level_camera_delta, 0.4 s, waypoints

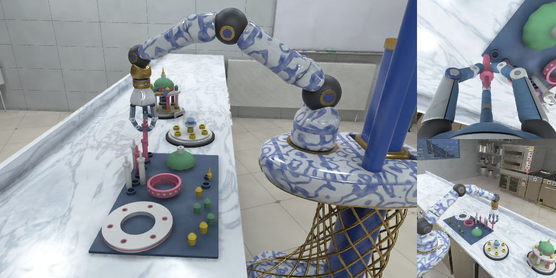R -223 393 962, 0 100 0, 11 0 -99, 13, tips 0 -14 146, 13 7 147, -13 8 146. Base. Camera 509, 1 41 91, 100 -2 0

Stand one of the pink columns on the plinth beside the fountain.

R569459618500500500487t500504498i495497497m505497497
